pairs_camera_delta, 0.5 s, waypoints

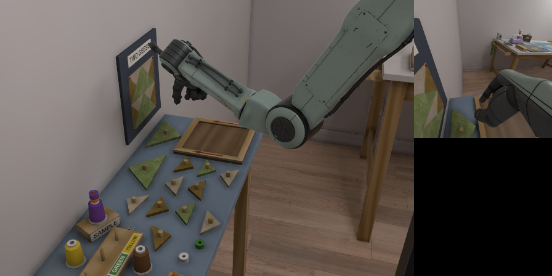R -71 -123 1378, -33 58 75, 74 -33 59, 9, tips 20 36 149, 21 76 150, 8 53 90, -14 48 80. Base. Camera 1603, -1 -86 -52

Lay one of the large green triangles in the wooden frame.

position x=-55 y=+64 z=+55 rotation rx=+1.5 ry=-19.4 rz=-9.3 grip=-1 thumb thumb_x=+0 thumb_y=+0 thumb_z=+0 index index_x=+0 index_y=+0 index_z=+0 middle middle_x=+0 middle_y=+0 middle_z=+0 ring ring_x=+0 ring_y=+1 ring_z=+0 | base forward=+0 left=+0 turn_left=+0.0
